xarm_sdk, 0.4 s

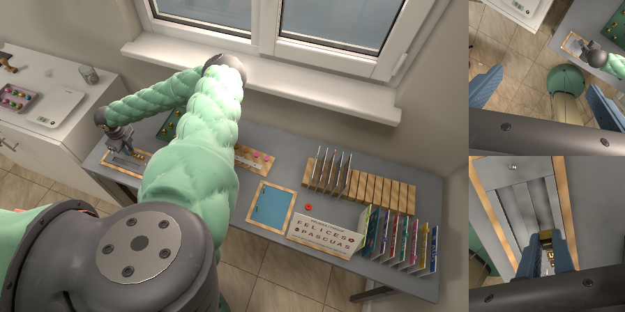R 637 181 814, -1 0 -100, 95 -31 0, 15. L 678 426 1415, 0 0 -100, 0 -100 0, 110. Base. Camera 46 -337 1783, 51 7 -85, 7 -100 -4
right.set_servo_cartesian([636.7, 181.4, 813.9, -179.8, 0.2, 72.0])
right.set_gripper_position(116)
left.set_servo_cartesian([677.7, 425.9, 1415.5, 179.9, 0.1, 0.0])
left.set_gripper_position(850)
base.move(0.0, 0.0, 0.0)

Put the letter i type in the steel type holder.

right.set_servo_cartesian([637.7, 179.8, 795.5, -179.8, 0.2, 72.0])
right.set_gripper_position(0)
left.set_servo_cartesian([678.1, 425.6, 1415.4, 180.0, 0.1, 0.0])
